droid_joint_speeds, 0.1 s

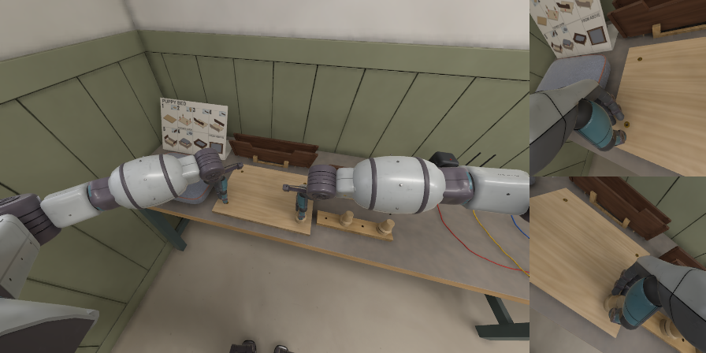R joints 88 47 -104 122 -132 73 -90, 525 -108 899, -28 3 -96, 95 -9 -29, 30, tips 22 35 153, 33 82 154, 9 90 155. L joints 61 53 -70 114 44 -88 89, 578 231 888, -26 -14 -96, -82 -49 29, 21, tips 21 -38 153, 33 -79 155, 9 -79 154. Torso joints 551. Base. Head 5 47. Camera 132 7 1530, 67 6 -74, 9 -100 0

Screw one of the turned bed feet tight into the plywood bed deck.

[-0.23, -0.17, 0.28, -0.04, 0.17, 0.85, 1.84, 0.87, 0.000, 0.000, 0.000, 0.000, 0.000, 0.000, 0.002, -0.009, 0.000, 0.25, 0.17, -0.28, -0.09, 0.43, 0.88, -1.93, 0.82, 0.000, 0.000, 0.000, 0.000, 0.000, 0.000, 0.000, 0.000, 0.000, -0.001, 0.000, 0.000, 0.00, 0.00, 0.00]
